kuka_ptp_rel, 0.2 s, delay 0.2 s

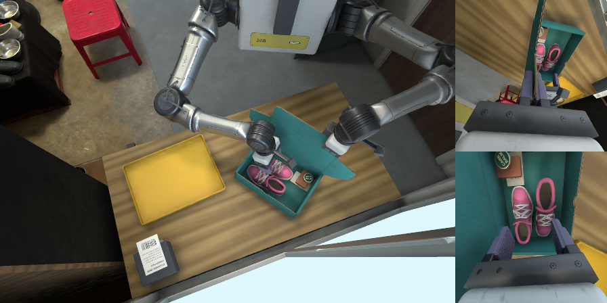R joints 73 22 -73 101 -107 84 9, 518 4 150, 12 30 -95, 91 -41 -1, 68. L joints 115 38 -103 100 -65 87 -61, 508 161 310, -5 -8 -100, 86 -51 0, 2. Torso joints 289. Base. Camera 849 -101 1111, -34 -5 -94, -10 99 -2

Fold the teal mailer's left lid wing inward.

R: PTP_REL {A1 -1.72, A2 7.70, A3 3.23, A4 7.95, A5 2.92, A6 -2.24, A7 -2.48}
R: GRIP(71.9)
L: GRIP(0.1)
